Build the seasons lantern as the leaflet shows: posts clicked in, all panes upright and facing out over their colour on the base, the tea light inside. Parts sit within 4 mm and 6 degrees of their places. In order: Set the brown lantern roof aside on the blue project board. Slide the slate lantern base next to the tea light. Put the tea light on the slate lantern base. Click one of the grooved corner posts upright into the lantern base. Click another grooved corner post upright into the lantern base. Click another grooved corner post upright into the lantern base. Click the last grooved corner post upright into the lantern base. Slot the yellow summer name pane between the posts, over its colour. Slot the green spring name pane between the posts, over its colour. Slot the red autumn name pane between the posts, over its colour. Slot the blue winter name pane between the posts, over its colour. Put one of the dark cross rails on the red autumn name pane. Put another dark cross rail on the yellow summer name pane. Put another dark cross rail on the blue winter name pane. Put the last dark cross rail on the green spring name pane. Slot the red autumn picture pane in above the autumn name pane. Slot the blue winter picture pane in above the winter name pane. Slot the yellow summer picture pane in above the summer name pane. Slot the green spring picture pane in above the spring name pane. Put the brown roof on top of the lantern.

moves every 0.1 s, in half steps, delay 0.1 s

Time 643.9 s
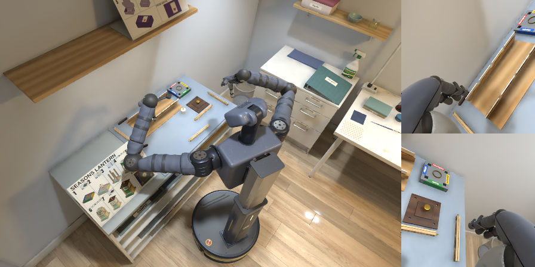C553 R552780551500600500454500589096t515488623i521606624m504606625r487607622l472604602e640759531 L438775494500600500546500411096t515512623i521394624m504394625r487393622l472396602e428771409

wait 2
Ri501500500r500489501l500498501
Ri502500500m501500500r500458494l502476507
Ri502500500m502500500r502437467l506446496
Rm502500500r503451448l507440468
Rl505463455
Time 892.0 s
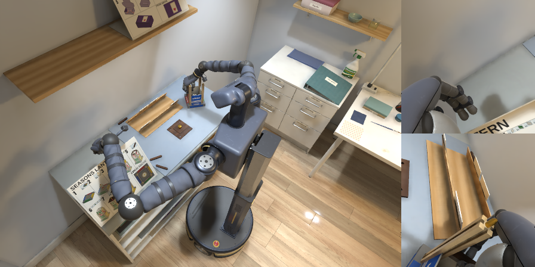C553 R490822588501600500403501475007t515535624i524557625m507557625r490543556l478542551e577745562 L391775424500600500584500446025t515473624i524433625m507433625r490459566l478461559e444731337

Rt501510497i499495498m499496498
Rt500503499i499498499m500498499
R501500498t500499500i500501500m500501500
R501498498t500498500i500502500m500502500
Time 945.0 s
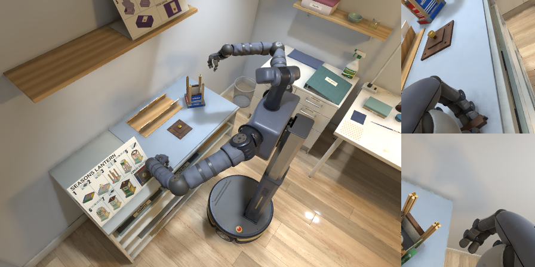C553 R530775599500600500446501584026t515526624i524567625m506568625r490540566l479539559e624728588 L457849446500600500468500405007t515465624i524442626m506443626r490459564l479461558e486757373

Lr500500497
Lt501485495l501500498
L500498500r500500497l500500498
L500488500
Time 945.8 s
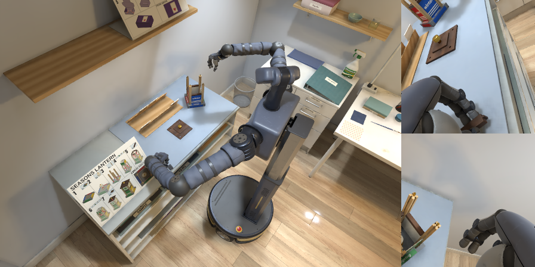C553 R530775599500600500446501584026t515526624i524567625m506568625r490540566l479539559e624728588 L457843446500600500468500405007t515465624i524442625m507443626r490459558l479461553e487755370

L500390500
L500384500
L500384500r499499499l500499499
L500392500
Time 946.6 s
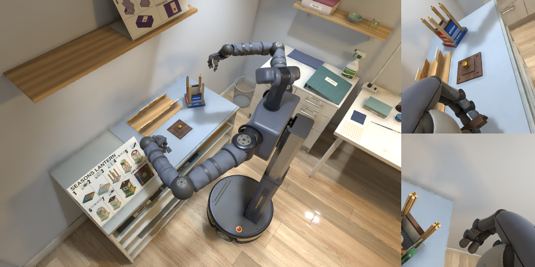C553 R530775599500600500446501584026t515526624i524567625m506568625r490540566l479539559e624728588 L457800447499600500469500405007t515465624i524442625m507443626r490457556l478459551e491740361

hold
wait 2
L500500500
B502500495
B507500483
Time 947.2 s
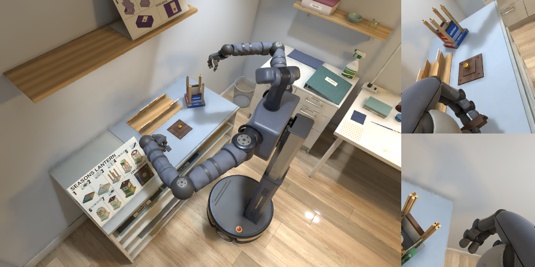C553 R530775599500600500446501584026t515526624i524567625m506568625r490540566l479539559e624728588 L457798447500600500469500405007t515465624i524442625m507443626r489457556l478459551e491739361

L500500502 B514500465
R501504506 L497502508498502500500 B521499449
L497502510 B526499438
R502504508 B527498435
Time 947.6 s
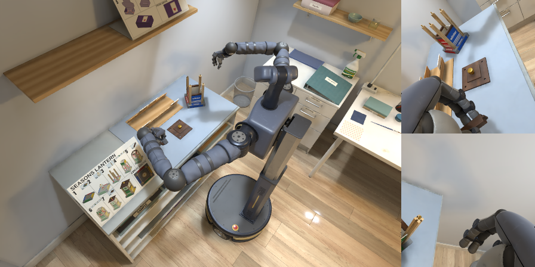C553 R537775604500600500452500588026t515526624i524567625m506568625r490540566l479539559e633728589 L454798458499600501462500407007t515465624i524442625m507443626r489457556l478459551e479739375

B526499438
B522499447
R501496494 B516499462
R499496494 B508500479
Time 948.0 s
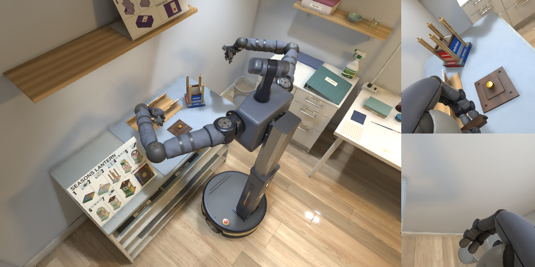C553 R561776623500600499471501596026t515526624i524567625m506568625r490540566l479539559e649728587 L449798497500600499444499417007t515465624i524442625m507443626r489457556l478459551e458739405

R497498494 B502500491
R497496494 L501498492 B500500486
R501496496 L501498494502500500500 B500500469
R504500501 B500500453
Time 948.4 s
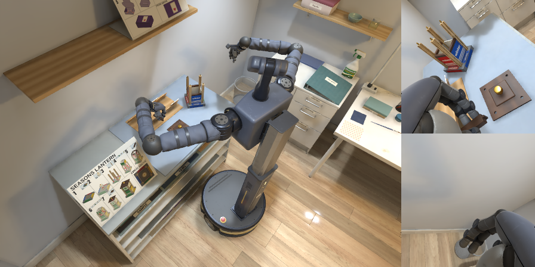C553 R567775625500600499476501597026t515526624i524567625m506568625r490540566l479539559e654728586 L449798505500600500439500420007t515465624i524442625m507443626r489457556l478459551e454739413

L504500509 B500500441
R505504505 B500500433
R504500501 B500500428
B500500427
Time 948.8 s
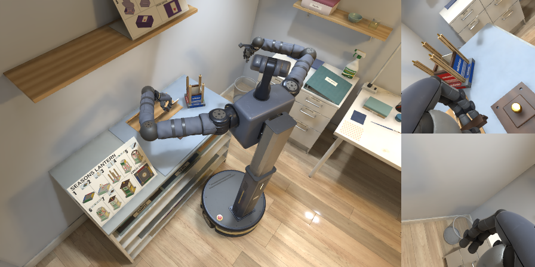C553 R595775627500600499492501600026t515526624i524567625m506568625r490540566l479539559e673728573 L459798528500600500427500432007t515465624i524442625m507443626r489457556l478459551e448739436

B500500430
B500500437
B500500446
B500500459
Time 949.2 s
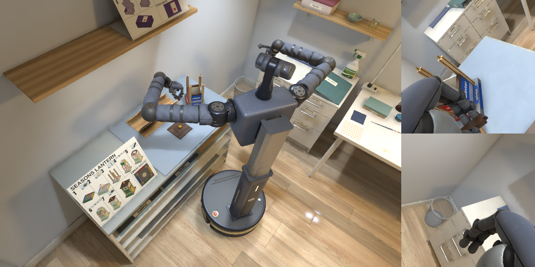C553 R629775621500600499513501599026t515526624i524567625m506568625r490540566l479539559e694728553 L475798552500600500415500448007t515465624i524442625m507443626r489457556l478459551e446739465

R497500499 B500500474
R494498499 L496500495 B500500489
R493498500 L495500496
hold
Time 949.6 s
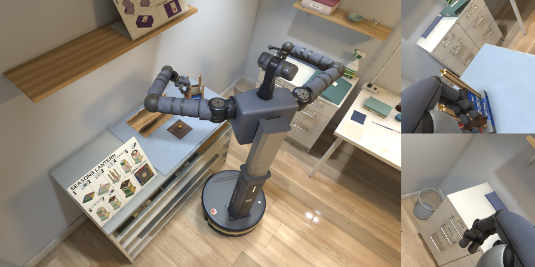C553 R643775617500600499521501598026t515526624i524567625m506568625r490540566l479539559e702728543 L483798562500600500410500456007t515465624i524442625m507443626r489457556l478459551e447739477

hold
hold
hold
hold
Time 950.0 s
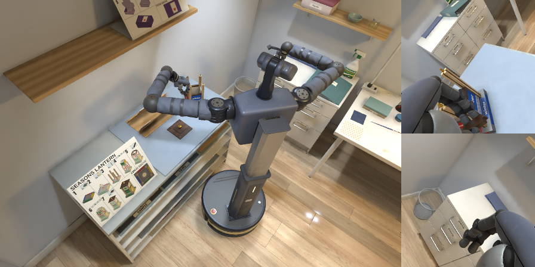C553 R642775618500600499521501598026t515526624i524567625m506568625r490540566l479539559e702728544 L483798562500600500410500456007t515465624i524442625m507443626r489457556l478459551e447739477

hold
E501500
E518500
E548500
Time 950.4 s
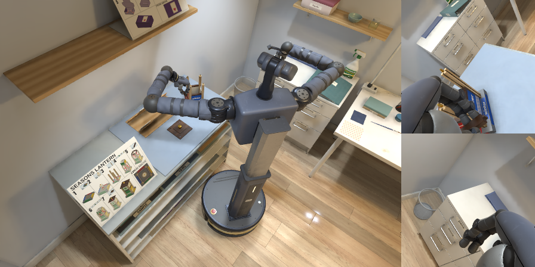C553 R642775617500600499521501598026t515526624i524567625m506568625r490540566l479539559e702728544 L483798561500600500410500456007t515465624i524442625m507443626r489457556l478459551e447739477

E582500
E606500
E612500
E598500
